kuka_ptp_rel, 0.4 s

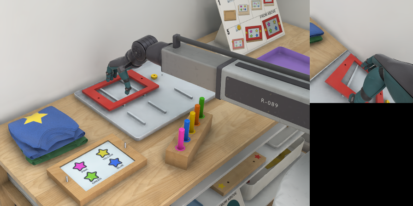R joints -2 85 186 -3 -43 3, 841 33 80, 9 -2 -100, 100 1 9, 82, tips 15 -1 122, 21 96 121, 4 97 123, -12 97 120, -28 95 101. Torso joints 590. Base. Camera -114 811 842, 58 -59 -56, -70 -72 3

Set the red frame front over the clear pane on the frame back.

PTP_REL {A1 3.32, A2 0.80, A3 58.3, A4 3.48, A5 -7.59, A6 -4.15}
